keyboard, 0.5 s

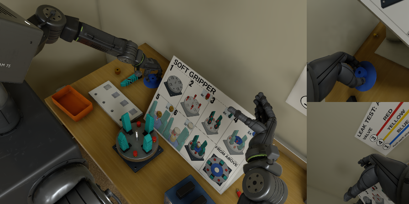R 225 555 439, -50 -17 85, 84 15 53, 81, tips 13 -10 103, 18 89 104, 3 90 105, -11 90 102, -24 88 86. L 0 916 860, 0 100 1, -90 1 -43, 23, tips 12 -21 104, 21 -57 105, 5 -56 105, -8 -34 50, -18 -34 45. Base. Camera 998, 0 78 62, 100 0 0

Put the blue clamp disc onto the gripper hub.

L> a34 r62 s95 e11 x14 ring 0 0 -1 little 0 -1 -2
